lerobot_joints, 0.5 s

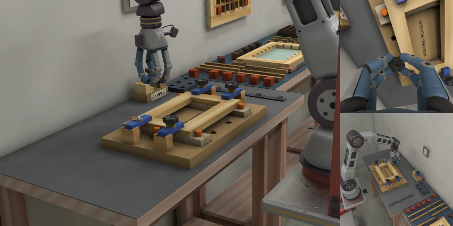R joints -6 17 101 0 61 -158, 820 54 112, 0 0 -100, -96 28 0, 14, tips 19 -15 146, 18 15 146, -18 16 146, -18 -15 146. Torso joints 324. Base. Camera -60 1215 531, 55 -77 -34, -82 -57 -5
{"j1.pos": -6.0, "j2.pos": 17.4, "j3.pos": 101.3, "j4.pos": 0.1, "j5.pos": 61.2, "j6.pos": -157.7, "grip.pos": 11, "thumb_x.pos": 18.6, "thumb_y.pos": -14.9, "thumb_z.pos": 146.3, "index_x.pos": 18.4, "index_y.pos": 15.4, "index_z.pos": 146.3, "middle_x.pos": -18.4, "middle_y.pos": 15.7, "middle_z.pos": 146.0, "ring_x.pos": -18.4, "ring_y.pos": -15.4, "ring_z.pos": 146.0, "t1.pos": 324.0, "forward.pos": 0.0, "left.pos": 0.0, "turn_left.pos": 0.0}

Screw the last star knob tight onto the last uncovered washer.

{"j1.pos": -20.1, "j2.pos": 14.6, "j3.pos": 102.6, "j4.pos": 0.2, "j5.pos": 62.9, "j6.pos": -167.6, "grip.pos": 0, "thumb_x.pos": 18.2, "thumb_y.pos": -4.3, "thumb_z.pos": 142.1, "index_x.pos": 18.4, "index_y.pos": -0.2, "index_z.pos": 140.0, "middle_x.pos": -18.4, "middle_y.pos": 0.2, "middle_z.pos": 139.8, "ring_x.pos": -18.4, "ring_y.pos": -0.7, "ring_z.pos": 140.6, "t1.pos": 323.9, "forward.pos": 0.1, "left.pos": 0.0, "turn_left.pos": 0.0}
